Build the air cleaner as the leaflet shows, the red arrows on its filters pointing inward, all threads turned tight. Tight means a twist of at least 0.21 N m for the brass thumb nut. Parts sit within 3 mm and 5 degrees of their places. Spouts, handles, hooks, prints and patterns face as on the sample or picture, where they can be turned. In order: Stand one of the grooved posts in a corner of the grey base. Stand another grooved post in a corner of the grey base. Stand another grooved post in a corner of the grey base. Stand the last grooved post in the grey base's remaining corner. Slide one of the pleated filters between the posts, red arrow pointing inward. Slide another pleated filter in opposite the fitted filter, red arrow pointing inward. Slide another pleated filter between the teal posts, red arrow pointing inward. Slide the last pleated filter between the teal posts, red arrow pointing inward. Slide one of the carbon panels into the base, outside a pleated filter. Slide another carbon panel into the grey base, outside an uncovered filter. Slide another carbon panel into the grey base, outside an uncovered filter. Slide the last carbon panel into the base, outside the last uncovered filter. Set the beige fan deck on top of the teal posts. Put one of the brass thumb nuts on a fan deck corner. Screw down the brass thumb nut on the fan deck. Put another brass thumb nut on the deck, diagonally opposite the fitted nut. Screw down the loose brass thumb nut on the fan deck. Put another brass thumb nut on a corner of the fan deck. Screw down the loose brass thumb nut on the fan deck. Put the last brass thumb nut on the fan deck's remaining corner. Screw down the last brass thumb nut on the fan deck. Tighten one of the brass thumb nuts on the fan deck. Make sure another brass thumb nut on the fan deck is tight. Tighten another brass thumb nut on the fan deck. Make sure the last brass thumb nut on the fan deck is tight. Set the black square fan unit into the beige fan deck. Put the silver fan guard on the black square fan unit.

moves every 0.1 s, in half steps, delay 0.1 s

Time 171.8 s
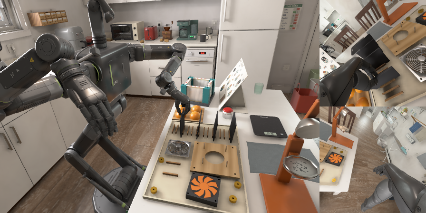C528 R454574367500600500578500437096t515488623i521606624m504606625r487607622l472604602e367564376 L525645493500600501403500525004t515465625i524446626m506445625r490460566l478461560e527577572

Lt501488497i499501499m500505499r500500497l501500498
Lt501484495i499503498m499507498l501500497
L502486500t501487496r500500497
L502462500i499505498m499507497r500500497l501500497e502474500
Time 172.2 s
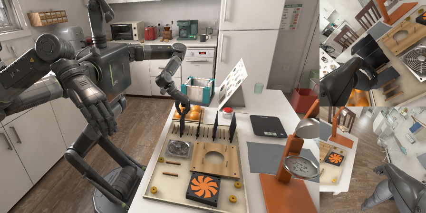C528 R454574367500600500578500437096t515488623i521606624m504606625r487607622l472604602e367564376 L525645493500600501403500525002t515462624i524445626m506446626r490460564l479461558e527576572

L502432500r500500497e502456502
L500410502r500500497l500500498e501444508
L507402516r500500497l500500498e493440529
L526410539
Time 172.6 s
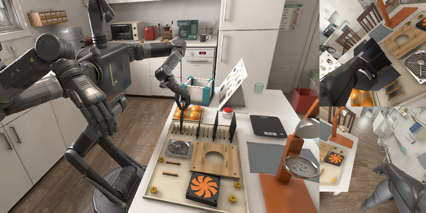C528 R455575367500600500578500437096t515488623i521606624m504606625r487607622l472604602e367564376 L525630493500600501403500525001t515462624i524446625m506446626r490460560l479461555e527566574

L542426562500502500500r500499497l500499498
L553444580500504500500
L558458587500504500500
L561464590500504500500r499499499l500499499
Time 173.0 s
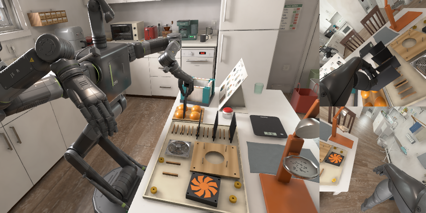C528 R455574368500600500578500437096t515488623i521606624m504606625r487607622l472604602e367564376 L534617506500600501404500526001t515462624i524446625m506446626r491459557l479460552e517561594

L561468590500506500500e429498591
L561470590500506500500e429502581
L561472592500506500500r500498499l500499499e427506568
L561474592500506500500e433510555
